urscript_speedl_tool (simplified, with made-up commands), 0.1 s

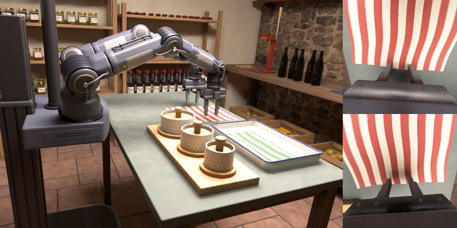R 210 381 1236, 0 100 0, 93 0 36, 46. L 133 379 1436, 0 100 0, -93 0 -36, 46. Base. Camera 417, 1 31 95, 100 -5 0

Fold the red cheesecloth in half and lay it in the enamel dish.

right: speedl(in_tool([0.001, -0.005, 0.067, 0.00, 0.00, 0.00]), a=5)
right: rq_move(148)
left: speedl(in_tool([0.003, -0.002, 0.060, 0.00, 0.00, 0.00]), a=5)
left: rq_move(148)
set_base([0.000, 0.000, 0.00])
